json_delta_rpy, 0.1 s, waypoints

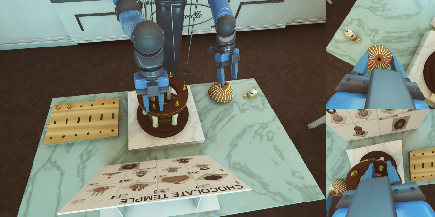R 561 -45 192, 25 5 -97, 17 -99 0, 36. L 334 277 101, 46 26 -85, 50 -87 0, 63. Base. Camera 846 -6 635, -53 -2 -85, -4 100 1

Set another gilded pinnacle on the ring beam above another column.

{"right": {"position": {"x": 0.4, "y": -10.0, "z": 30.0}}, "left": {"position": {"x": -0.6, "y": 0.0, "z": -0.2}}, "base": {"forward": 0.2, "left": 0.4, "turn_left": 0.0}}
